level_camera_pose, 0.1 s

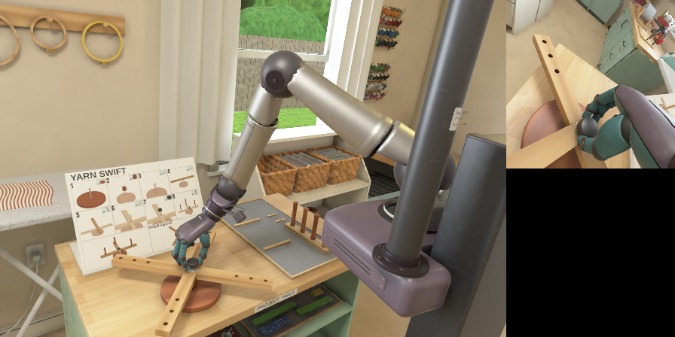R -112 598 838, -1 100 0, -86 -1 -51, 24, tips 16 24 124, 24 64 125, 6 64 124, -10 42 57, -22 41 52. Camera 1479, 3 35 94, 100 -9 0
R472650460499600500414499449024t500500500i500500500m500500500r500500500l500500500

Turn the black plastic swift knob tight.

R473650460500600500400500498009t502530490i497486495m500490496r500500499l500501499
